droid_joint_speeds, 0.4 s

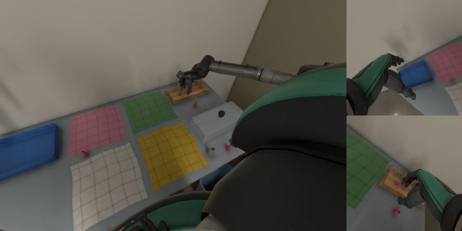R joints 34 73 -47 91 52 -45 36, 514 -453 105, 1 -2 -100, 98 -19 1, 38, tips 15 20 124, 24 73 125, 6 74 125, -10 41 66, -22 40 59. L joints 54 26 -14 102 30 -109 18, 546 240 376, 0 0 -100, -100 0 0, 96, tips 15 12 123, 21 -106 124, 4 -106 125, -13 -107 122, -28 -104 102. Torso joints 357. Base. Head -36 49. Camera 77 -46 591, 51 -38 -77, -58 -81 2

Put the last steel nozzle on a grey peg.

[-0.36, 0.61, -0.08, 0.65, -0.02, 0.43, 0.27, 0.61, 0.000, 0.000, 0.000, 0.000, 0.000, 0.000, 0.000, 0.000, 0.000, 0.000, 0.000, 0.000, 0.000, 0.000, 0.000, 0.00, 0.00, 0.00, 0.00, 0.00, 0.00, 0.00, 0.00, 0.000, 0.000, 0.000, 0.000, 0.000, 0.000, 0.000, 0.000, 0.000, 0.000, 0.000, 0.000, 0.000, 0.000, 0.000, 0.000, 0.000, 0.000, 0.000, 0.00, 0.00]
